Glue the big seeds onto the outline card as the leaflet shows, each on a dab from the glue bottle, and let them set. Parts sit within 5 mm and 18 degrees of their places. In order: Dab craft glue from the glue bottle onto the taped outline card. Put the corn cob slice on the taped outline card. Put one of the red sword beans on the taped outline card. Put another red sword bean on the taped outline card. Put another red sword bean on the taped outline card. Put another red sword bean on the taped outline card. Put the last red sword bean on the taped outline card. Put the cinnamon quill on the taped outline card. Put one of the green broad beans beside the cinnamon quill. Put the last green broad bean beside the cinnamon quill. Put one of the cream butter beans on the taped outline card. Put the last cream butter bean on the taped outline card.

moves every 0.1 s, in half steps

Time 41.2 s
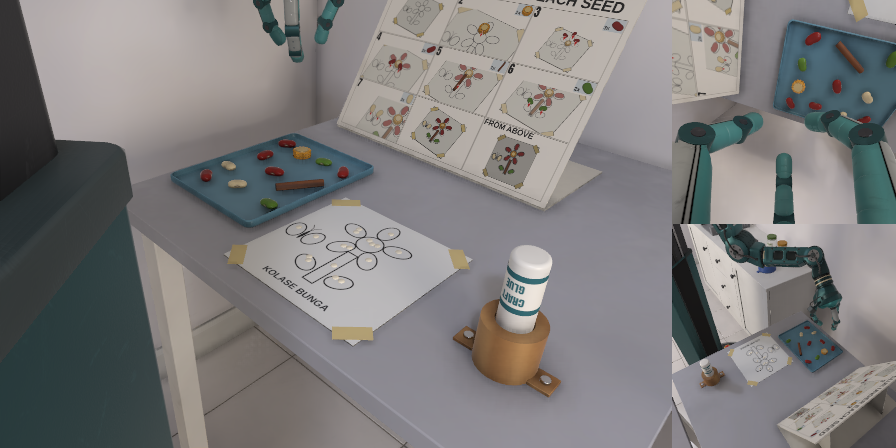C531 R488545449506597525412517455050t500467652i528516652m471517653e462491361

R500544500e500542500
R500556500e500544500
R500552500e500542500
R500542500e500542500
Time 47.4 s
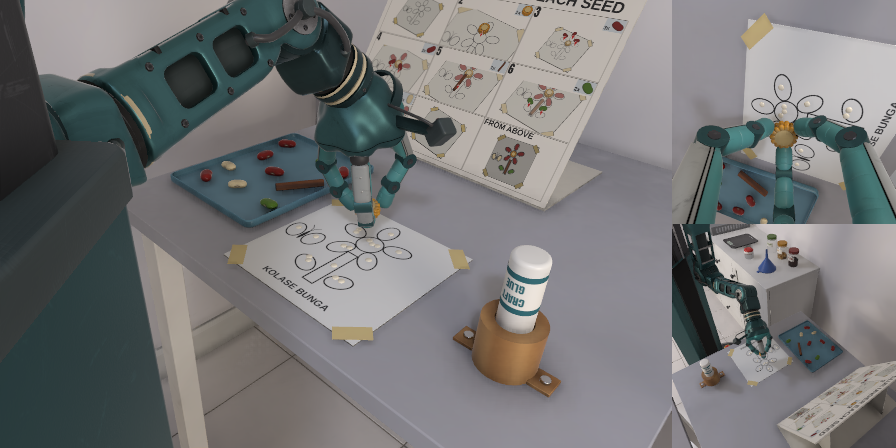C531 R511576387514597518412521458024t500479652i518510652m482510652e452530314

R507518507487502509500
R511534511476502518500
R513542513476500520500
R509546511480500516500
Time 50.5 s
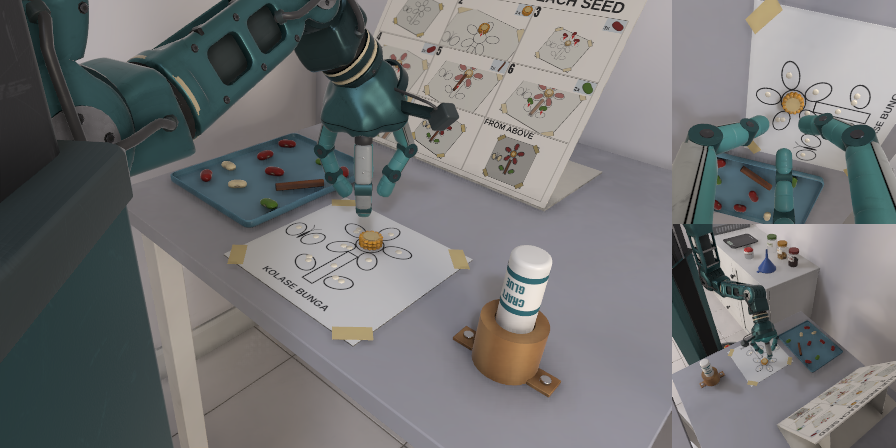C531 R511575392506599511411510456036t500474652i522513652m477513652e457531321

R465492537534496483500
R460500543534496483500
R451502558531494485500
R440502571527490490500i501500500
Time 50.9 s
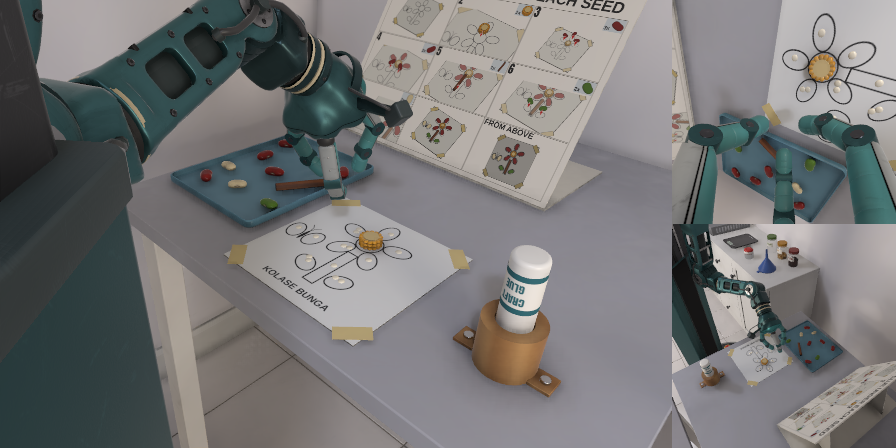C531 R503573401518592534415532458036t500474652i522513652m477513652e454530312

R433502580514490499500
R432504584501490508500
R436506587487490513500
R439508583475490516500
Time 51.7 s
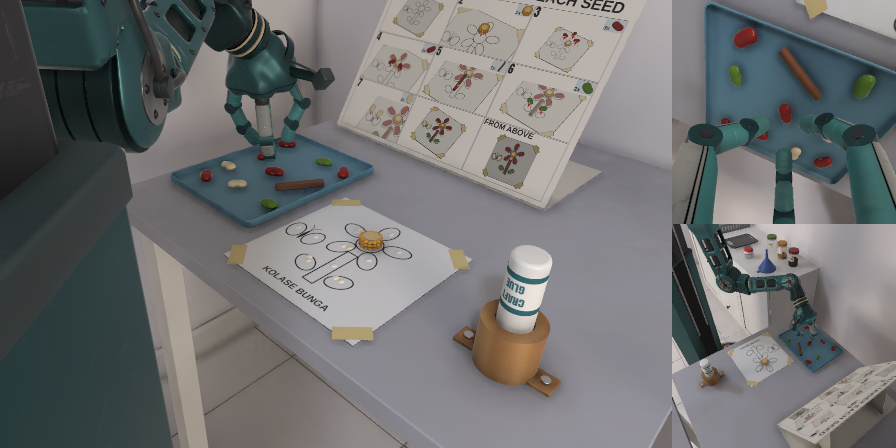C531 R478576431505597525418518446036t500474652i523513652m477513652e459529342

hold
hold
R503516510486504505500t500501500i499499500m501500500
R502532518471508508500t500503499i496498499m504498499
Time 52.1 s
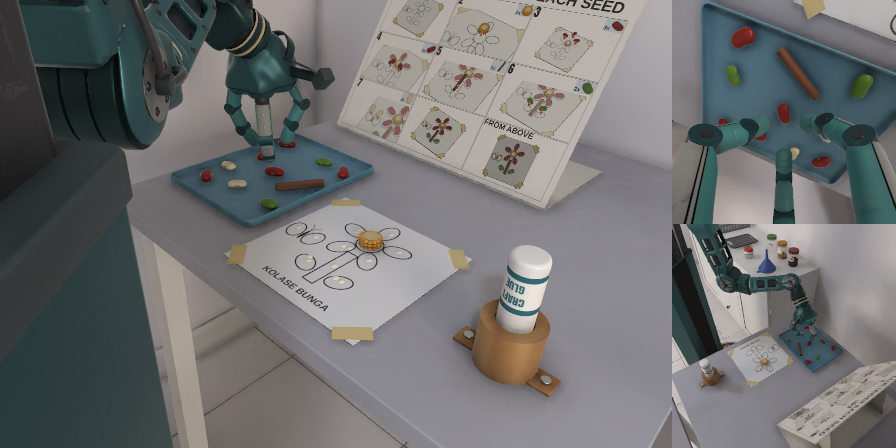C531 R478577432504598520418514445036t500474652i523513652m477513652e459528345

R504542522467508507500t500501500i499499500m501500500
R503546516471508506500t500502499i497498499m503498499
R501536508484506505500t500499501i501501501m499501501
R500524500494502501500
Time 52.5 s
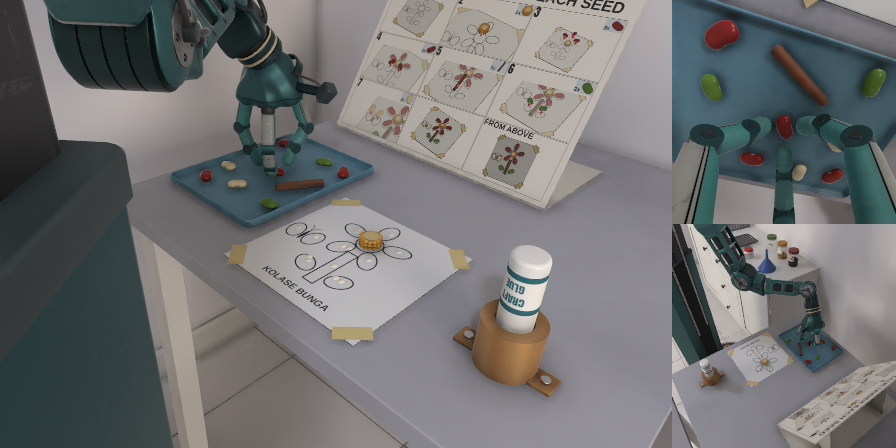C531 R479586435500600501414500449031t500476652i520512652m480512652e460523359

R500512498
hold
R500502502500500500500
hold
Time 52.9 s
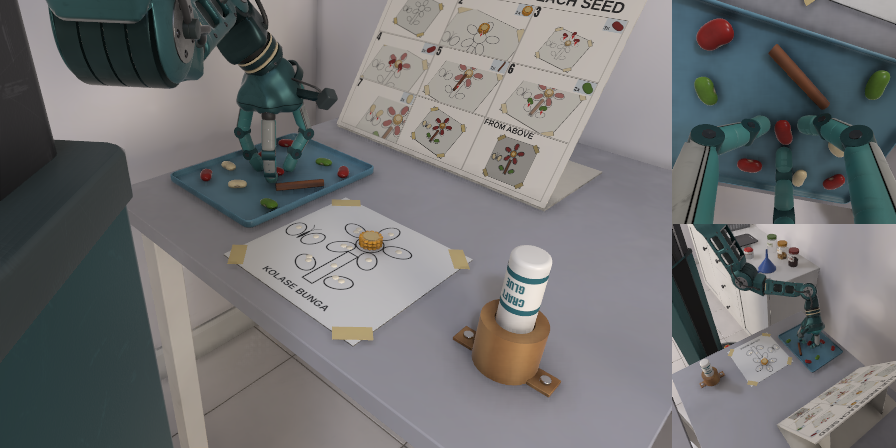C531 R479587434500600500414500449033t500475653i522513653m479512653e460523360

R500502500
Rt500503500i497498500m503498500
Rt500506500i495497500m505497500
hold
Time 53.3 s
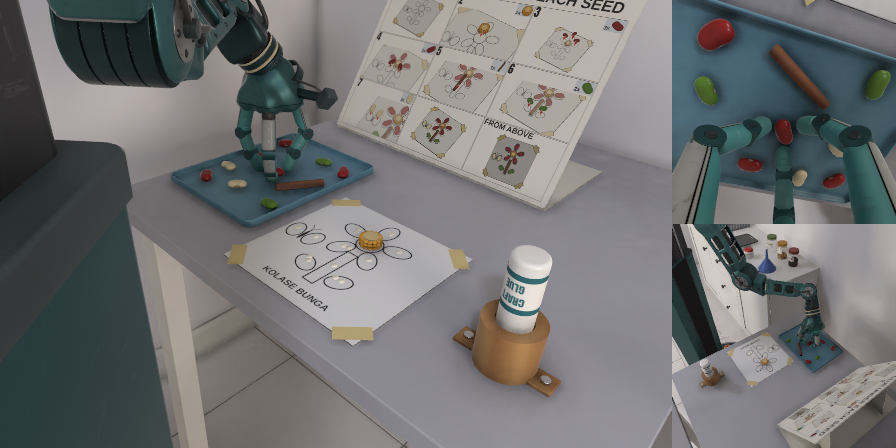C531 R479587435500600500414500449031t500476653i521512653m480512653e460523360

Rt500506500i495497500m505497500
Rt500505500i495497500m505497500
Rt500505500i495497500m505497500
Rt500502499i497498499m503499499
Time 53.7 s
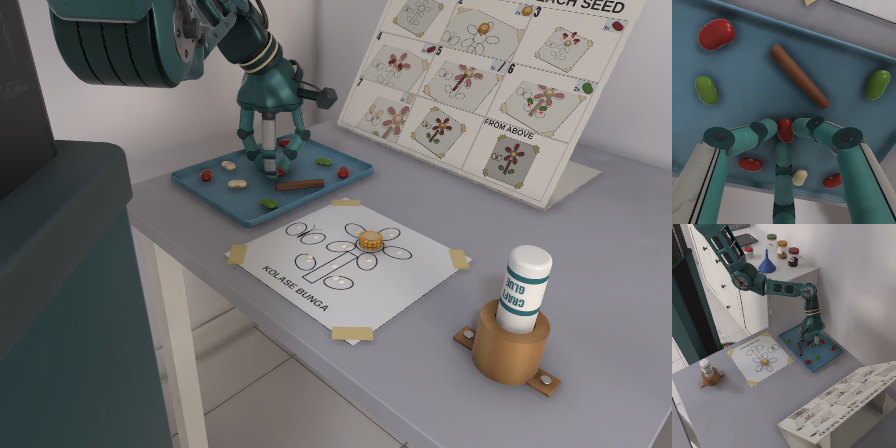C531 R479587435500600500414500449019t500483653i516509653m485509653e460523360

Rt500505497i493496496m506496496
R500500500t500507496i491495494m509495494
R500484500i491495495m508495495
R502464498504502498500t500505498i493496497m506496497
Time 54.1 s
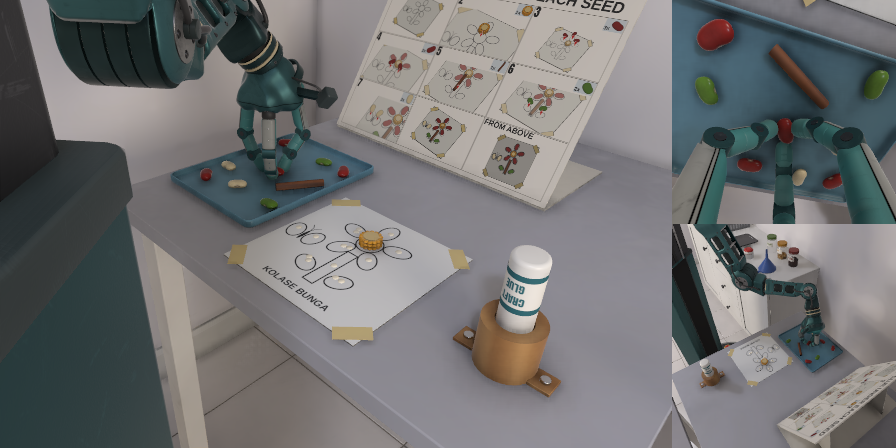C531 R479586434500600500414500449017t500484652i515509652m486508652e460523360

R509444487514508495500t500504498i494497497m505497498
R514438475523512494500
R519452468529514492500
R521474466533516493500t500505498i493496497m506496497
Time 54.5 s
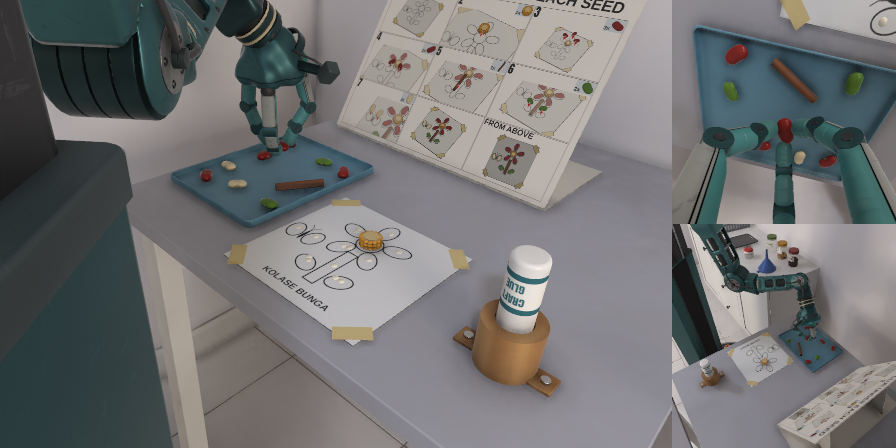C531 R482575431504599515411510456017t500484652i516509652m486508652e460527349

R523492464535518493500i492495496m507496496
R525500462535520495500t500506498m508496496
R528502456533522495500
R535500449528524496500t500503498i494496497m505498498
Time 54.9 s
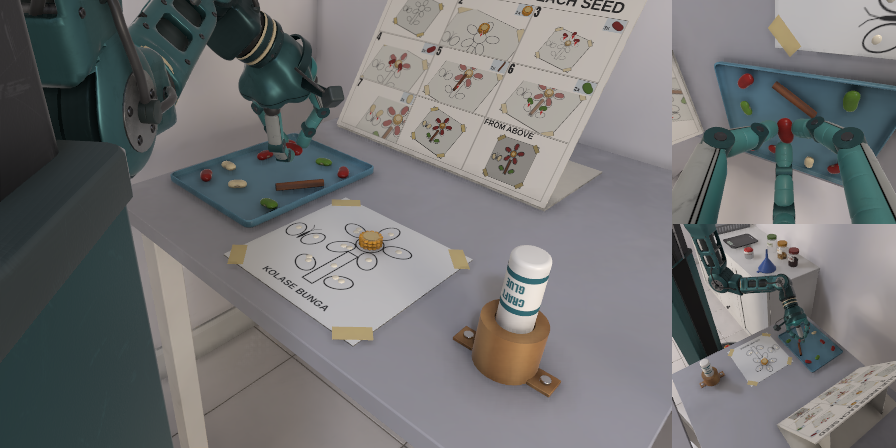C531 R487573423512592538406523473017t500484652i516509652m486508652e459531331

R541500441522530502500
R546502434514534505500
R548504434499534508500m505498498
R546504438489534513500
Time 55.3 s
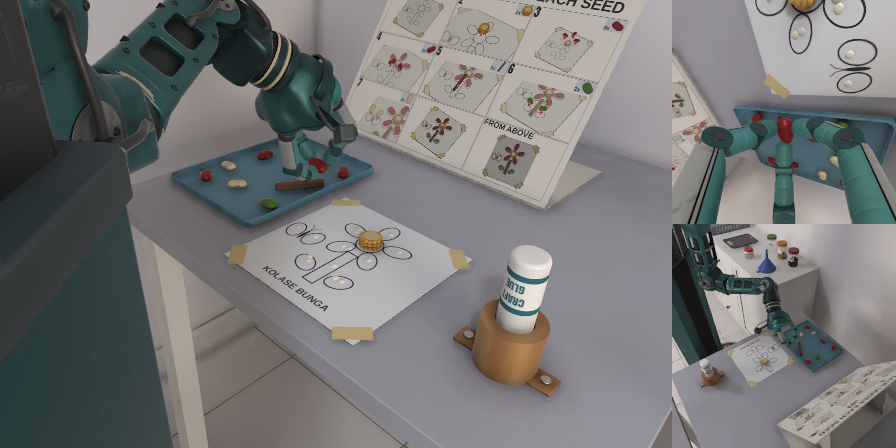C531 R497573410519588543402521498017t500483652i516509652m486508652e458531320

R543506446482532517500
R539508449479528516500
R536508455477526514500t500505498i493495496m506497497
R529508462477522514500t500504499i493496497m505497498
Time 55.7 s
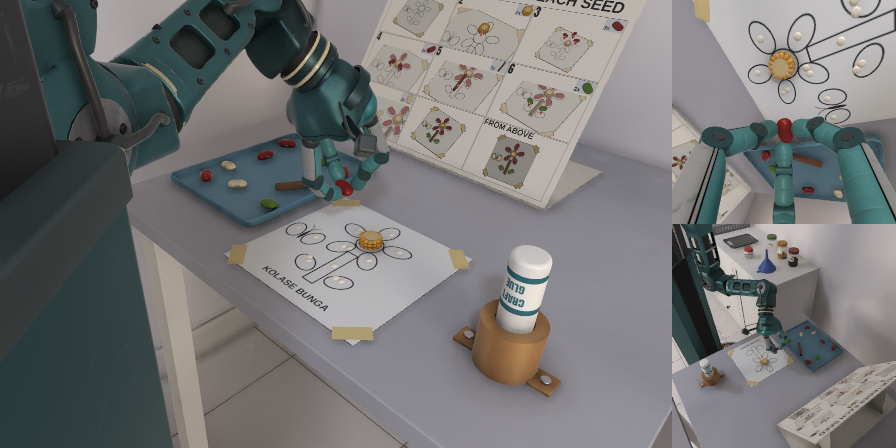C531 R505575398515595526402511517017t500483652i515509652m486508652e458531324

R518504479485514509500
R507500493i494496497m505498498
hold
hold
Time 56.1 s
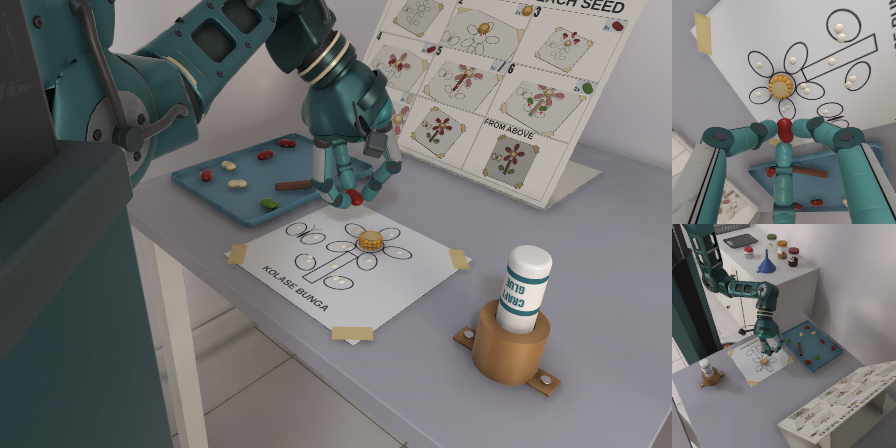C531 R508576395513597519403509522017t500484652i516509652m486508652e459531327

R503518506487500509500
R509536513475500516500
R511544515472500518500
R509546513479500514500t500505498i493495496m507497497
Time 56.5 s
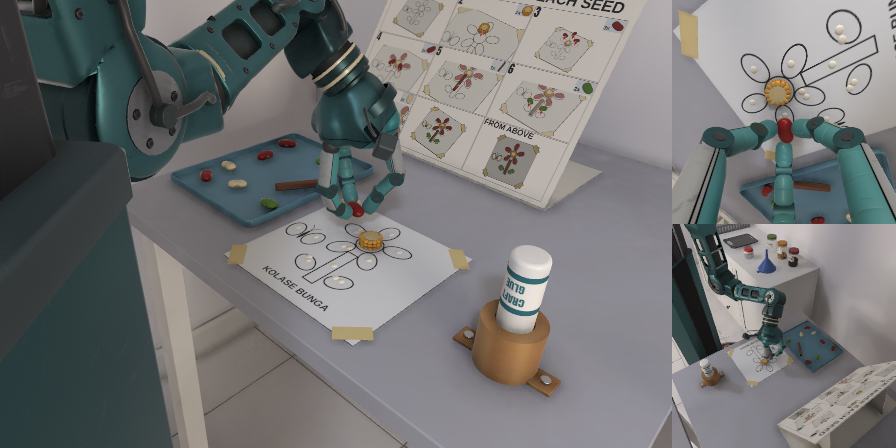C531 R509582397504600506402503521017t500484652i516509652m486508652e463530337

R503536506487500509500i492495496m508497497
R500524502i491495496m508496496
R498512500i493495497m506497497
R500504500500500500500t500503498i494496497m505498497
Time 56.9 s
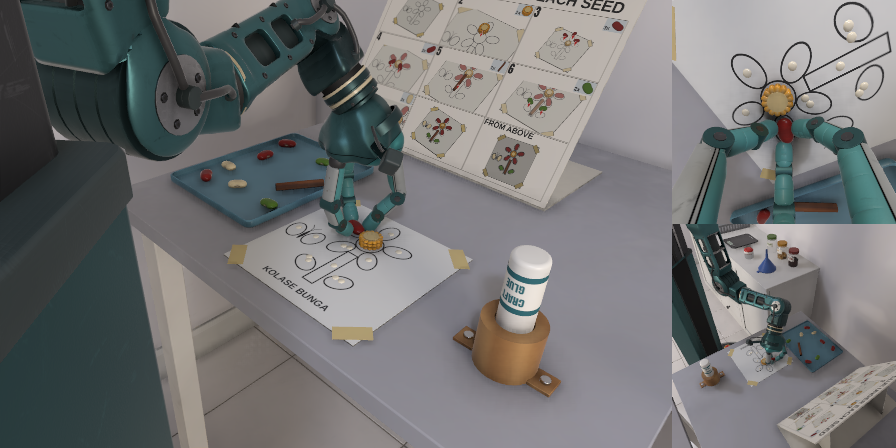C531 R509588397500600500402500521017t500484652i515509652m486508652e465529341

Rm505498498
Rm505498498
Rt500503499i496497498m504499498
Rt500501500i498499500m501500500
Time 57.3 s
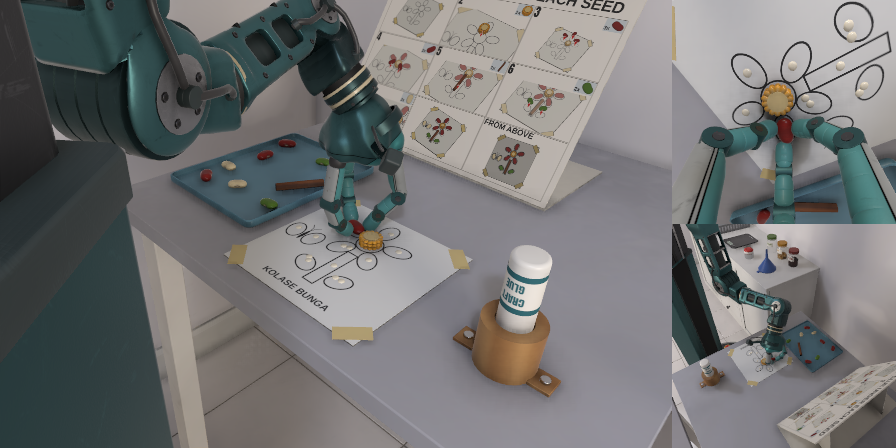C531 R509588398500600499402500521017t500483652i516509652m486508652e466529341

R500500500t500499500i501500500m499500500
Rt500499500i501501500m499501500
Rt500498500i502501500m498501500
Rt500497500i502501500m498501500
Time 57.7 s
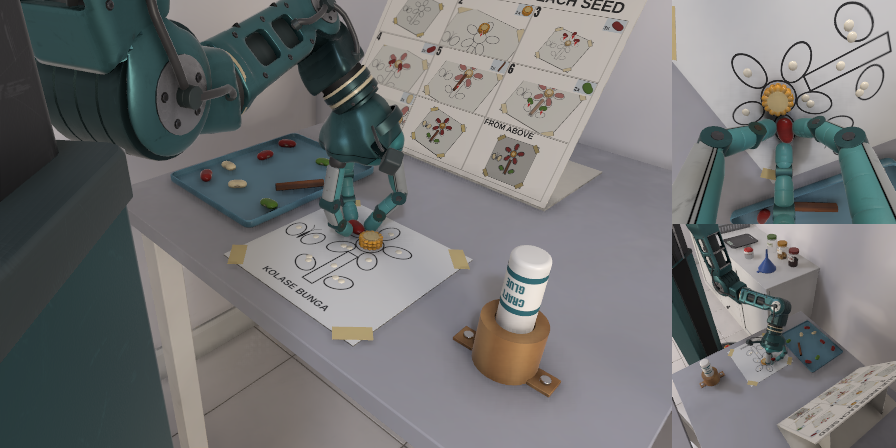C531 R509588398500600500402500521020t500482652i517510652m484509652e466529341

Rt500497500i503502500m497502500
Ri503502500
hold
hold
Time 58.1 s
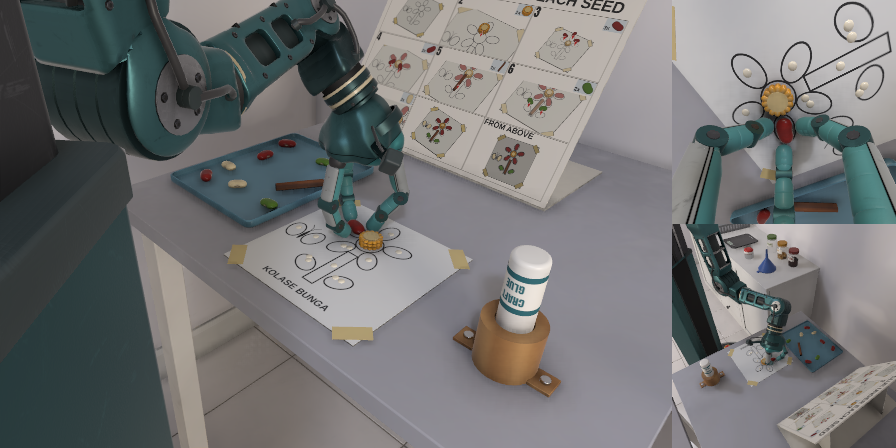C531 R509588397500600500402500521027t500479652i520511652m482511652e465529341

hold
R500498500
hold
R500496500t500499500i499500500
R500492500m499501500
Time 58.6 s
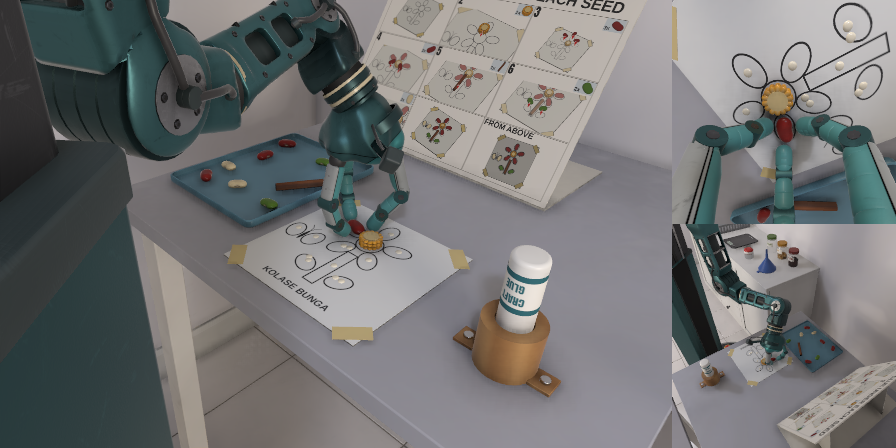C531 R509587397500600500402500521027t500478652i520511652m482511652e465529341

R500478500502500500500
R498462502504504498500t500499500
R492450503515510493500
R486446505523516490500
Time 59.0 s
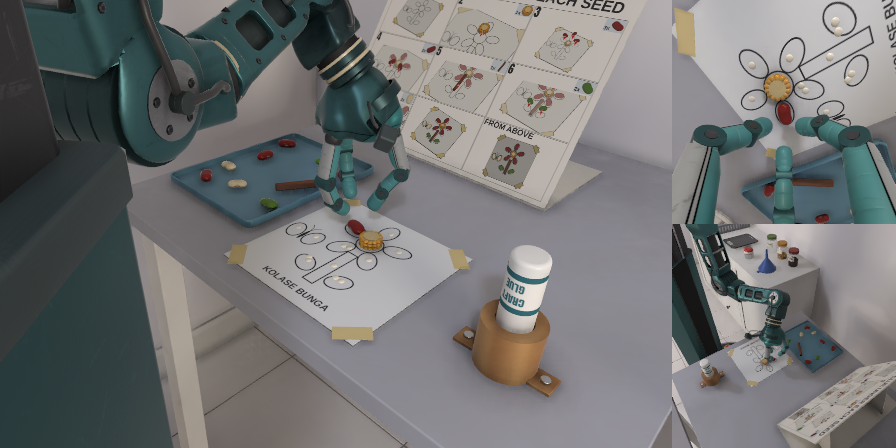C531 R508580398502600505403501525028t500477652i519511652m481511652e465529339

R482458504527520488500
R482474504531520489500
R481488506533520491500
R483494507533522491500
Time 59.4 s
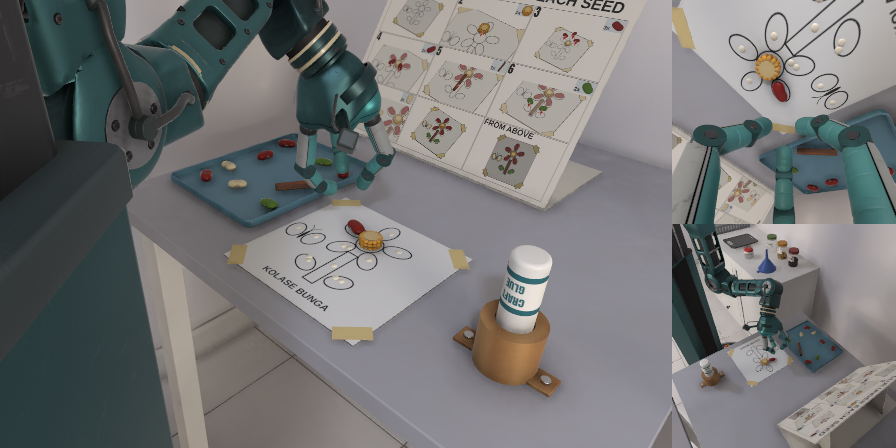C531 R504573400514595528409501541028t500477652i519511652m480511652e460531330

R483498507533522493500
R481502506533520495500
R479502508532522499500
R477502510532522501500
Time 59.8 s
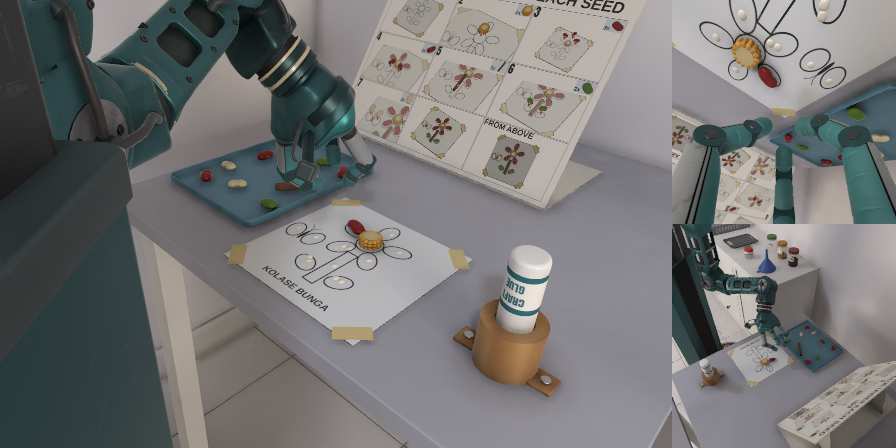C531 R501573402522587545415494553028t500477652i519511652m480511652e458531322

R477502510530524505500
R477502512529524511500
R475500512527524514500
R473500514525524518500
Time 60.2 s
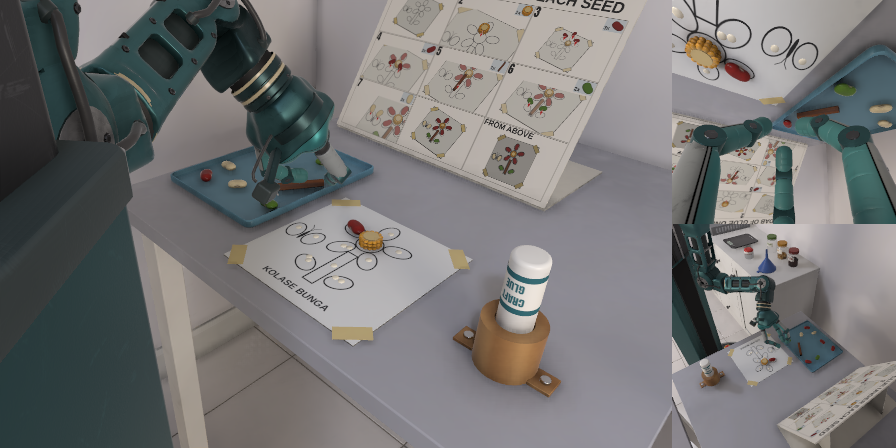C531 R495573405526576559429474565028t500477652i519511652m480511652e457531318

R473500514520524522500
R473500514518524526500
R473500516516524527500
R475500516513524529500
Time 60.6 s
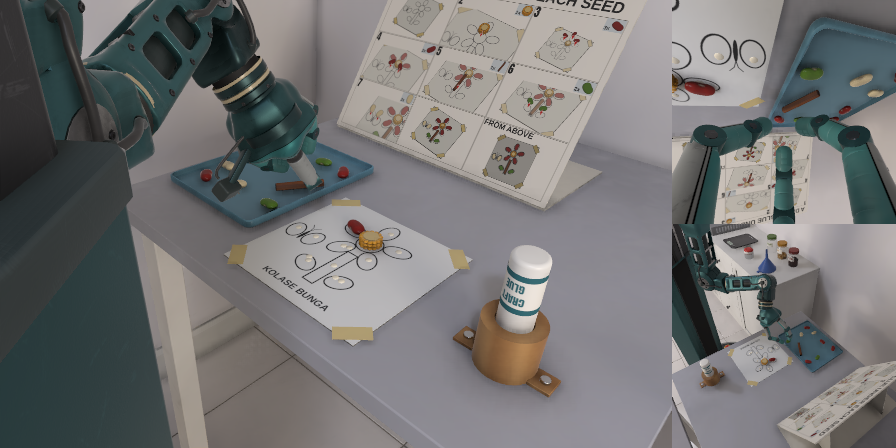C531 R489573408524573564448454572028t500477652i519511652m480511652e458531318

R475500516512524529500
R475500516509524531500
R473500516509522531500
R473500516509522531500
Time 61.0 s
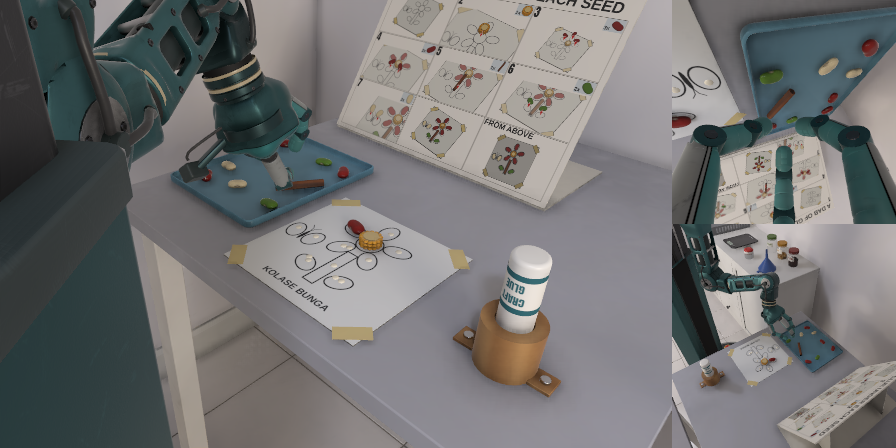C531 R484573412519573566473439575028t500477652i519511652m480511652e458531322

R473500514507522531500
R473500514507524531500
R473500516507524531500
R473500516507522531500
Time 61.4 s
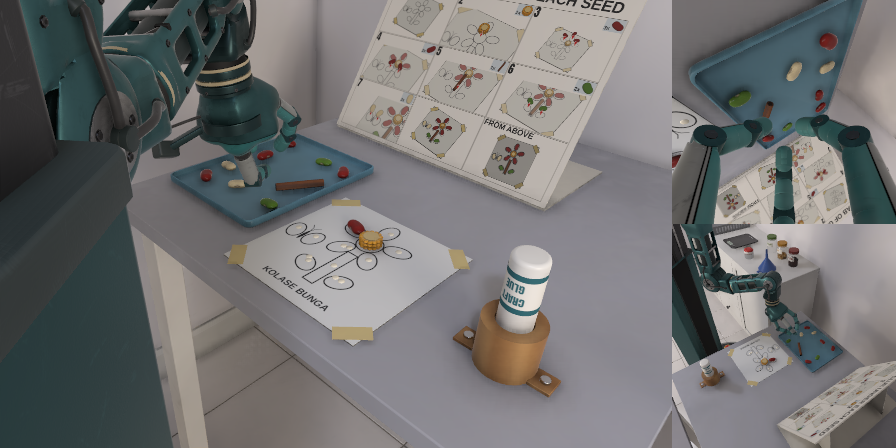C531 R477573415515573567501432573028t500477652i519511652m480511652e458531325

R473500516507522531500
R475500516505524531500
R475500516503524530500
R473500516501524532500
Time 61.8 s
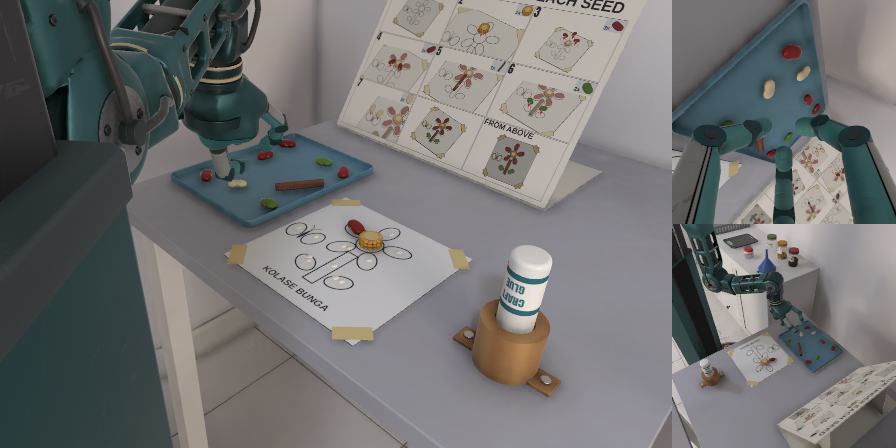C531 R472573418511573567529433568028t500477652i519511652m480511652e459531327

R473502516495524532500
R473502516491524529500
R475500516488524527500
R475502516486524527500
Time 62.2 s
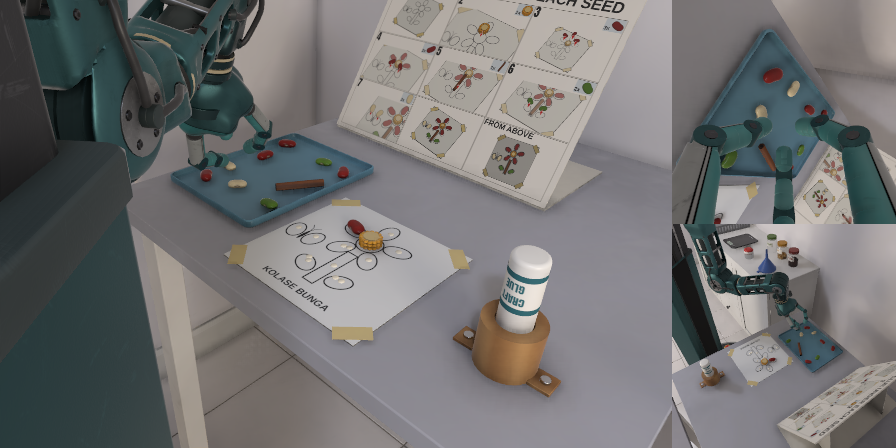C531 R466573421506580560555447565028t500477652i519511652m480511652e460530333

R475502516482524525500
R477502516480524522500
R477502514478526520500
R479502514478526520500
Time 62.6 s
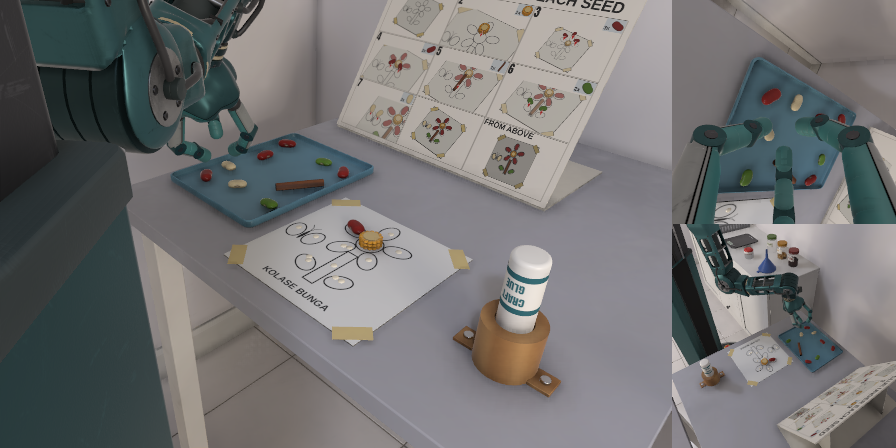C531 R460574424503588547573466559028t500477652i519511652m480511652e461529342

R479502514476524518500
R479504514475524516500
R479504514473526514500
R481504514475524512500
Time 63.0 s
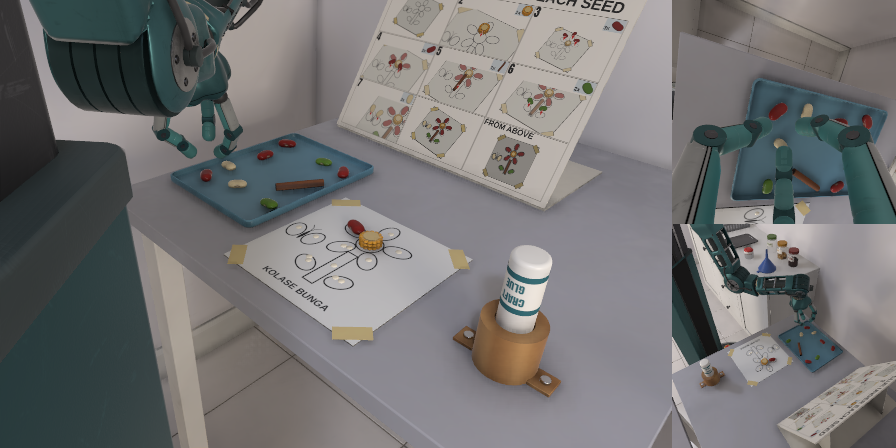C531 R456575426500596529586485548028t500477652i519511652m480511652e462526352

R487502509483514509500
hold
R500498498500500500500
hold
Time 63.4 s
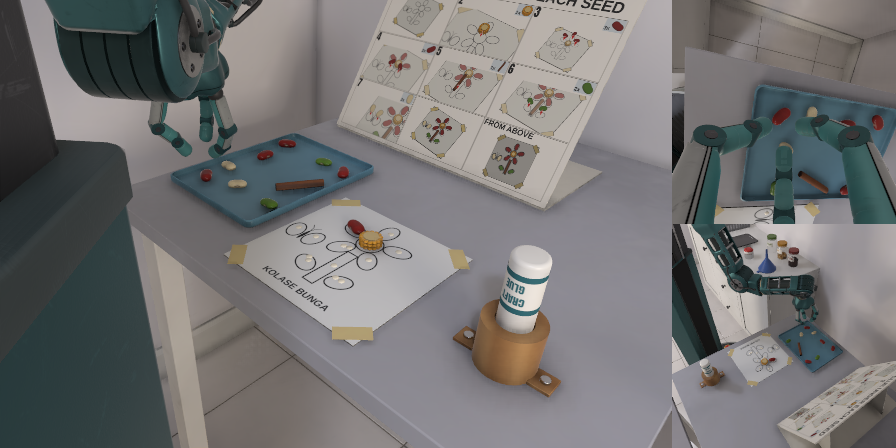C531 R455575427499597524588490545028t500477652i519511652m480511652e462525356

R500500500
R500504502498500500500t500498500i503501500m498501500
R501518510484500501500
R500534518472500500500
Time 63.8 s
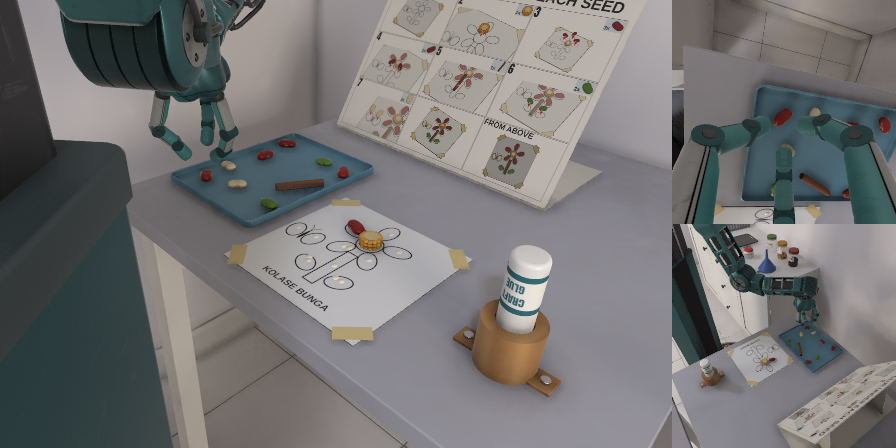C531 R455578428499599517588493546032t500475652i521512652m479512652e463523359

R500542520468500499500
R501546516472498500500
R501538508484498499500
R500526500494500499500
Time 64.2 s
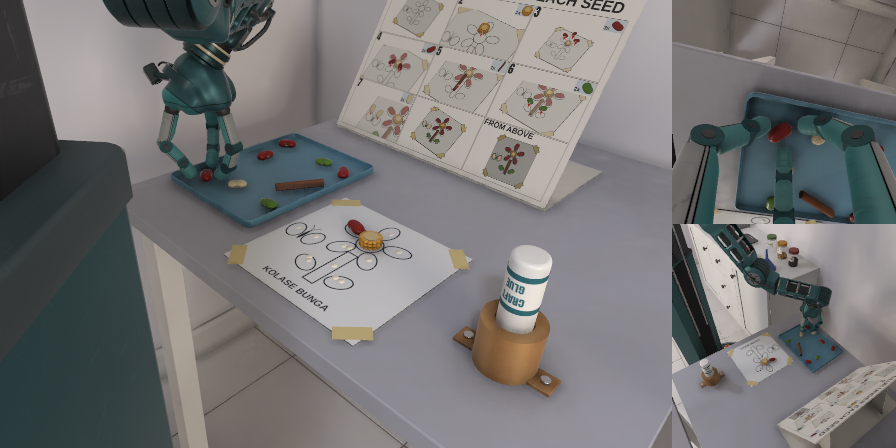C531 R455587430500600500588500547033t500475652i522513652m479512652e464515374

R498512498
hold
hold
Rt500499501m499501501
